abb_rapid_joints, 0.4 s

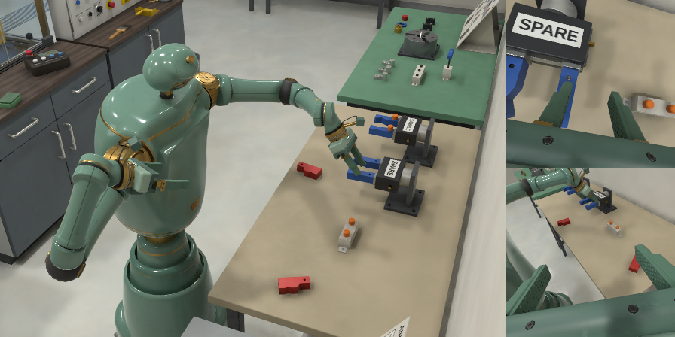R joints 7 67 68 127 -80 112 -52, 283 -330 396, 45 78 -43, 89 -45 10, 110. L joints 83 44 -68 101 79 -93 -100, 635 227 150, 61 -3 -79, -2 -100 2, 48. Torso joints 285. Base. Camera 938 -1336 1240, -32 75 -57, 92 39 -1
T_ROB_R: MoveAbsJ [7.2,67.4,68.4,126.5,-79.9,112.1,-52.2], vmax, fine, tool0;
T_ROB_R: g_MoveTo 110.0;
T_ROB_L: MoveAbsJ [83.3,44.5,-67.8,100.9,79.2,-92.9,-99.9], vmax, fine, tool0;
T_ROB_L: g_MoveTo 47.8;
Set_torso [285.2];
Set_base [0.0,0.0,0.0];

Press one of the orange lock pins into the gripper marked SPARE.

T_ROB_L: MoveAbsJ [83.0,31.5,-72.2,98.5,72.4,-97.0,-88.5], vmax, fine, tool0;
Set_base [-0.1,0.0,0.0];
